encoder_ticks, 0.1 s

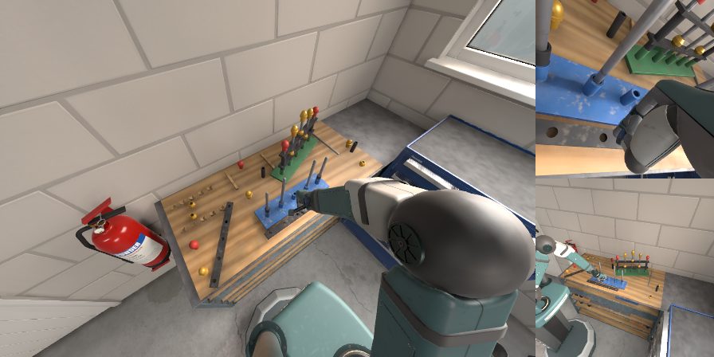R joints -59 29 122 0 0, 294 421 68, -8 -13 -99, 51 85 -15, 0, tips 21 45 81, 17 48 125, 6 44 75. Torso joints 651. Base. Head 53 54. Camera -17 232 763, 35 47 -81, 80 -60 0
1376,2375,3442,2051,2052,0,21,45,81,17,48,125,6,44,75,651,0,0,2048,2655,2666

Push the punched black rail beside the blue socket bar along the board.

1374,2398,3440,2031,2050,0,21,45,81,17,48,125,6,44,75,651,0,0,2048,2655,2666
